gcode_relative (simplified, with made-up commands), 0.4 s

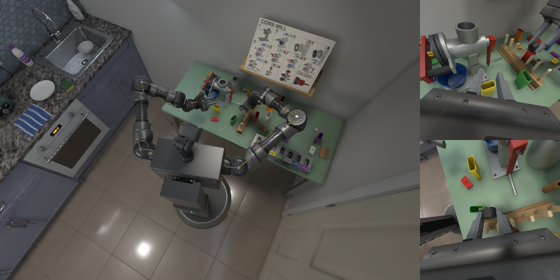R 545 -233 182, 13 42 -90, 92 -38 -5, 29. L 560 -26 191, 60 -65 -47, -77 -62 -12, 28. Base. Camera -253 -220 1489, 37 11 -92, 19 -98 -5

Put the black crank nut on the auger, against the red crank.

T1 G91 G1 X68.6 Y11.6 Z-5.5 A7.1 B-13.9 C3.8 S0.0
T2 G91 G1 X31.5 Y-48.9 Z-36.8 A-0.2 B4.9 C15.5 S28.4
